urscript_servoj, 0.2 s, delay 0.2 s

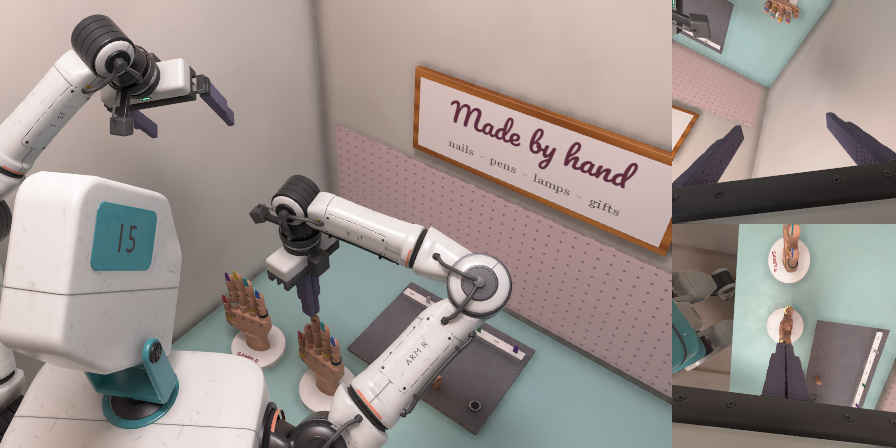R joints 128 47 -97 115 -58 98 15, 354 -182 1074, 0 0 -100, 81 -59 0, 1. L joints 151 2 -101 47 -60 97 -128, 495 15 1379, 56 -10 -82, -5 99 -15, 128. Torso joints 320. Base. Camera -338 -342 1930, 73 11 -68, 9 -99 -6
servoj([2.2292, 0.8123, -1.6949, 2.0030, -1.0086, 1.7061, 0.2562]) # right
rq_move(254) # right
servoj([2.6308, 0.0382, -1.7643, 0.8223, -1.0484, 1.6914, -2.2254]) # left
rq_move(0) # left
set_torso([0.320])
set_base([0.000, 0.000, 0.0000])

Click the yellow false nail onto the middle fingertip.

servoj([2.2004, 0.8274, -1.7085, 2.0357, -1.0411, 1.6756, 0.2664]) # right
rq_move(255) # right
servoj([2.6304, 0.0366, -1.7646, 0.8205, -1.0487, 1.6916, -2.2261]) # left
set_base([0.000, 0.000, -0.0002])
